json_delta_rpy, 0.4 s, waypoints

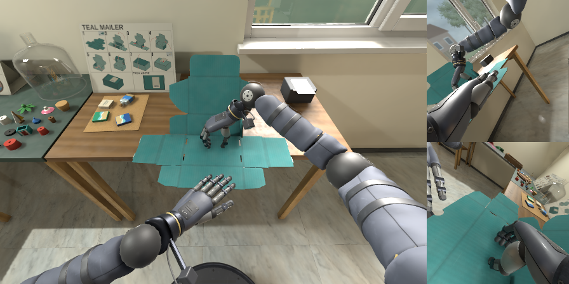R 554 -9 798, -8 1 -100, 3 100 1, 35, tips 15 21 124, 21 72 125, 4 71 125, -13 73 122, -27 75 109. L 320 7 776, 28 -27 -92, -67 63 -39, 30, tips 55 -104 75, 27 -144 97, 4 -153 102, -17 -145 97, -40 -123 85. Base. Head 0 49. Camera 127 -1 1300, 66 0 -75, 0 -100 0

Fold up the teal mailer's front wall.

{"right": {"position": {"x": -0.1, "y": -0.9, "z": -6.3}, "rotation": {"roll": -0.5, "pitch": 0.6, "yaw": -0.2}, "grip": 0.38, "thumb": {"thumb_x": 0.0, "thumb_y": 0.1, "thumb_z": 0.0}, "index": {"index_x": 0.0, "index_y": 0.3, "index_z": -0.2}, "middle": {"middle_x": -0.2, "middle_y": 7.2, "middle_z": 3.0}, "little": {"little_x": -0.4, "little_y": -0.5, "little_z": 0.0}}, "left": {"position": {"x": -30.9, "y": 0.1, "z": -78.0}, "rotation": {"roll": -8.3, "pitch": -9.2, "yaw": 0.1}, "grip": 0.30, "thumb": {"thumb_x": 0.1, "thumb_y": 0.1, "thumb_z": 0.0}, "index": {"index_x": 0.5, "index_y": 0.8, "index_z": 0.3}, "middle": {"middle_x": -0.2, "middle_y": 0.2, "middle_z": 0.4}, "ring": {"ring_x": 0.0, "ring_y": -0.1, "ring_z": -0.1}, "little": {"little_x": -0.1, "little_y": 0.3, "little_z": 0.4}}, "base": {"forward": -0.1, "left": 0.0, "turn_left": 0.0}}
